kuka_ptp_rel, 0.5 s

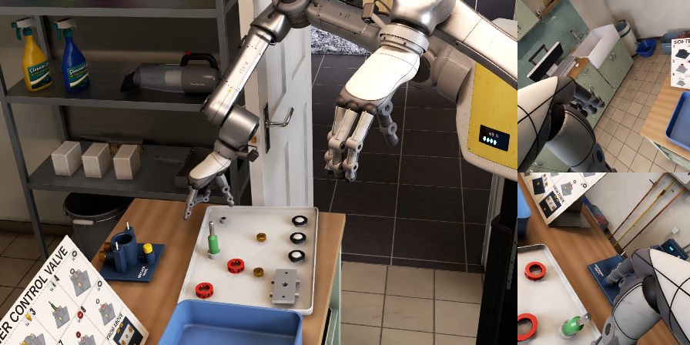R joints 1 105 -41 99 -121 19 -120, 427 -632 150, -1 1 -100, 92 -40 -1, 73, tips 9 -9 133, 16 112 134, 6 47 82, -11 43 71. L joints 99 37 -51 98 70 -107 75, 653 6 626, 0 0 -100, -100 0 0, 104, tips 9 10 133, 25 -112 135, 7 -113 135, -11 -113 131. Torso joints 858. Base. Camera 1355 527 1096, -60 -63 -50, -70 71 -5

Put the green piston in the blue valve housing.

R: PTP_REL {A1 -0.04, A2 -0.30, A3 0.06, A4 -0.10, A5 -0.40, A6 0.09, A7 0.19}
R: GRIP(52.3)
R: SET_thumb({thumb_x 2.2, thumb_y 13.6, thumb_z 0.2})
R: SET_index({index_x -0.2, index_y -18.3, index_z 1.2})
R: SET_middle({middle_x 0.1, middle_y -0.1, middle_z -1.2})
